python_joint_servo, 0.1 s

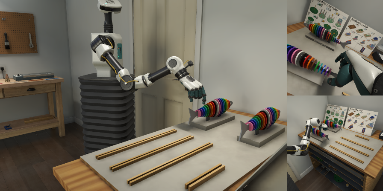R joints 40 16 78 3 -79 36, 632 -382 162, 16 17 -97, 80 -60 3, 40, tips 15 9 125, 15 86 126, 6 43 70, -10 40 62, -22 40 56. Torso joints 414. Base. Camera 653 -1526 439, -25 94 -22, 97 26 -1
arm.servo_j([0.695, 0.286, 1.366, 0.058, -1.379, 0.621])
arm.gripper.move(0.040)
arm.move_thumb(0.015, 0.009, 0.125)
arm.move_index(0.015, 0.086, 0.126)
arm.move_middle(0.006, 0.043, 0.070)
arm.move_ring(-0.010, 0.040, 0.062)
arm.move_little(-0.022, 0.040, 0.056)
torso.move(0.414)
base.move(0.000, 0.000, 0.000)

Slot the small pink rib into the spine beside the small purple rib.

arm.servo_j([0.648, 0.286, 1.591, 0.058, -1.559, 0.644])
arm.gripper.move(0.070)
arm.move_thumb(0.015, -0.012, 0.123)
arm.move_index(0.015, 0.102, 0.124)
arm.move_middle(0.006, 0.043, 0.074)
arm.move_ring(-0.010, 0.040, 0.064)
arm.move_little(-0.021, 0.039, 0.058)
